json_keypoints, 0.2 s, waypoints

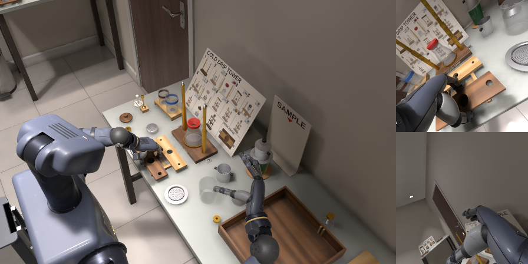R 469 -98 417, -24 97 -5, 87 24 43, 96, tips 15 -12 123, 21 106 124, 4 106 125, -13 107 122, -28 104 102. L 406 359 24, 0 0 -100, -100 -2 0, 51, tips 15 -14 124, 24 -80 125, 6 -80 125, -10 -40 64, -21 -39 58. Base. Camera 70 -591 1251, 35 59 -73, 86 -51 0
{"right": {"points": [497.5, -213.9, 423.6, 418.6, -111.3, 392.2, 519.7, -83.8, 442.0], "thumb": [14.9, -12.0, 123.1], "index": [21.1, 105.7, 124.2], "middle": [3.9, 106.3, 125.3], "ring": [-12.5, 106.7, 121.6], "little": [-28.1, 104.4, 102.2]}, "left": {"points": [406.0, 359.1, 144.0, 370.4, 358.3, 24.1, 441.1, 360.0, 24.0], "thumb": [14.9, -13.9, 124.2], "index": [23.8, -79.6, 125.5], "middle": [6.4, -79.7, 125.2], "ring": [-9.7, -40.2, 64.0], "little": [-21.4, -39.1, 58.0]}, "base": [0.0, 0.0, 0.000]}

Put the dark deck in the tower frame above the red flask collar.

{"right": {"points": [497.7, -214.0, 423.6, 418.7, -111.3, 392.2, 519.8, -83.9, 441.9]}, "left": {"points": [406.1, 359.1, 147.9, 378.0, 358.5, 27.9, 433.7, 359.9, 27.8], "thumb": [17.9, -45.9, 117.3], "index": [21.8, -61.6, 122.5], "middle": [5.4, -62.7, 121.2], "ring": [-9.8, -40.2, 61.0], "little": [-20.4, -40.1, 55.0]}}
